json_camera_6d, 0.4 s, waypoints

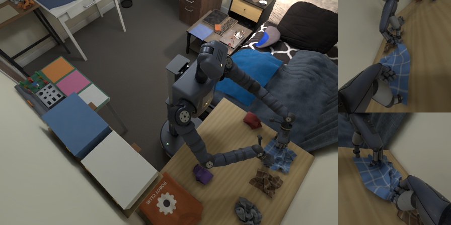R 657 327 1241, 11 46 88, 95 20 -22, 0, tips 19 49 121, 18 61 126, 4 52 123, -13 52 122, -28 53 109. L 783 221 1318, 8 50 86, 21 -86 48, 42, tips 15 -18 124, 21 -75 125, 4 -75 126, -13 -76 122, -28 -78 109. Base. Camera 1310, -3 -44 -90
{"right": {"position": [0.657, 0.327, 1.241], "rotation": [0.277, -0.866, 0.416, 0.954, 0.198, -0.225], "gripper": 0.000, "thumb": [0.019, 0.049, 0.121], "index": [0.018, 0.061, 0.126], "middle": [0.004, 0.052, 0.123], "ring": [-0.013, 0.052, 0.122], "little": [-0.028, 0.053, 0.109]}, "left": {"position": [0.783, 0.221, 1.318], "rotation": [-0.975, -0.141, 0.169, 0.206, -0.855, 0.476], "gripper": 0.042, "thumb": [0.015, -0.018, 0.124], "index": [0.021, -0.075, 0.125], "middle": [0.004, -0.075, 0.126], "ring": [-0.013, -0.076, 0.122], "little": [-0.028, -0.078, 0.109]}, "base": [0.000, 0.000, 0.000]}

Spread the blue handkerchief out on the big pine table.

{"right": {"position": [0.657, 0.327, 1.241], "rotation": [0.277, -0.866, 0.416, 0.954, 0.198, -0.224], "gripper": 0.000, "thumb": [0.019, 0.071, 0.108], "index": [0.020, 0.040, 0.118], "middle": [0.004, 0.050, 0.121], "ring": [-0.013, 0.052, 0.122], "little": [-0.028, 0.053, 0.109]}, "left": {"position": [0.785, 0.221, 1.326], "rotation": [-0.981, -0.120, 0.153, 0.180, -0.856, 0.485], "gripper": 0.042, "thumb": [0.015, -0.018, 0.124], "index": [0.021, -0.075, 0.125], "middle": [0.004, -0.075, 0.126], "ring": [-0.013, -0.076, 0.122], "little": [-0.027, -0.078, 0.109]}, "base": [0.000, 0.000, 0.000]}
